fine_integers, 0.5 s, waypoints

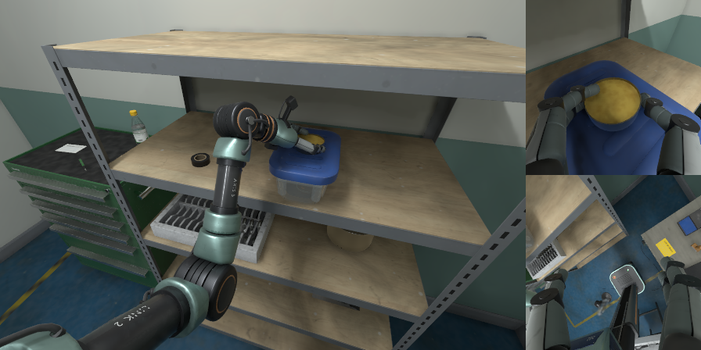R 302 -331 217, 36 8 -93, -48 -84 -26, 126, tips 0 -75 146, 12 74 147, -12 74 147. L 694 70 142, 71 -55 -44, -64 -76 -9, 62, tips 0 44 145, 12 -27 145, -12 -44 147. Camera 137 24 424, 78 24 -58, 29 -96 0
30170,-33064,21693,-28123,7993,-4835,12610,0,-7487,14559,1152,7361,14675,-1151,7362,14675,69448,6982,14229,22763,-9012,14586,6240,0,4395,14531,1152,-2678,14536,-1151,-4433,14675

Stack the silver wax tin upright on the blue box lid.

30160,-33065,21693,-28128,7991,-4854,12610,0,-7487,14559,1152,7360,14675,-1151,7360,14675,69410,7002,13667,22762,-9013,14587,4952,0,3075,14456,1151,-2574,14500,-1151,-2611,14477
